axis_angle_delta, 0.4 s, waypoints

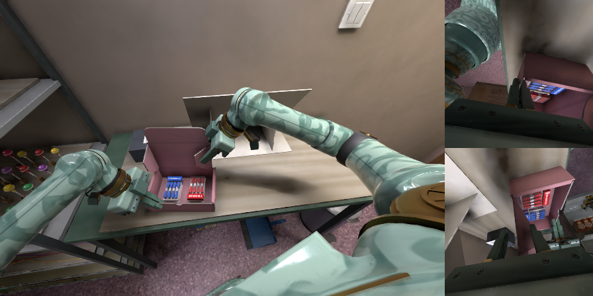R 471 -139 155, 27 51 -82, -89 46 -1, 45. L 420 41 71, -23 -45 -86, 89 -46 0, 3. Base. Head -27 47. Camera 149 -36 540, 61 -31 -73, -45 -89 0

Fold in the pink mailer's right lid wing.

right position: 0.2 0.1 -0.1; rotation: -0.07 -0.65 -0.76 0.3; gripper: 0.0
left position: -0.1 0.1 -0.5; rotation: 0.28 0.48 -0.83 0.6; gripper: 0.0
base: 0.0 0.0 0.0
head: 0.1 0.0
